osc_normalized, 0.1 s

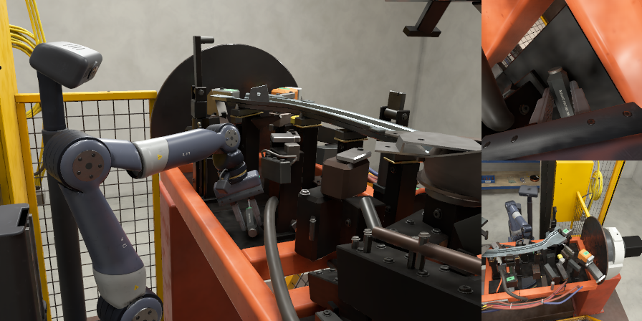R 364 64 31, 31 -13 -94, -89 31 -33, 30. Camera -7 -813 480, 35 89 -29, 93 -36 2

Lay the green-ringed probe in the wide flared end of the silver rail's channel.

[-0.020, 0.049, 0.055, 0.078, -0.035, -0.102, 1.00]
